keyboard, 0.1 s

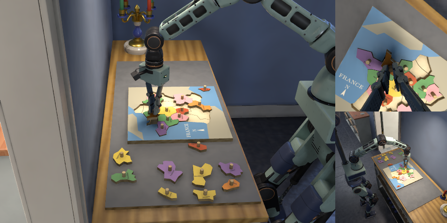R -29 768 1178, 0 100 0, -81 0 59, 10. Base. Camera 1650, 2 55 83, 100 -3 0

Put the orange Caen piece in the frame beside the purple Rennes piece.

> f1 x10
